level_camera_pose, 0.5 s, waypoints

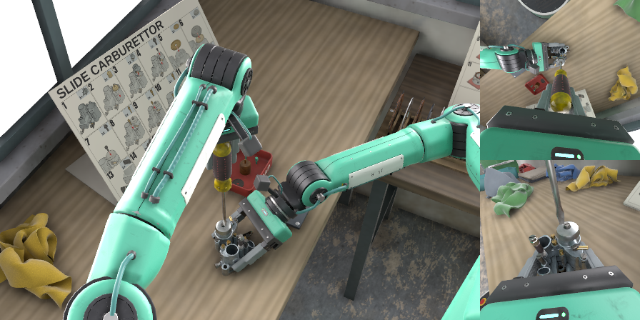R -30 1034 647, -77 47 -44, -49 0 87, 75. L -39 772 664, -3 99 10, -94 0 -33, 31. Base. Camera 1053, -1 76 65, 100 1 0
R492758412423547456451500587075 L490693416497599510406500467031 B500500500

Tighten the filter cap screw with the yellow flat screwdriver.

R492759412423547457451499587065 L490692416489599502474499403000
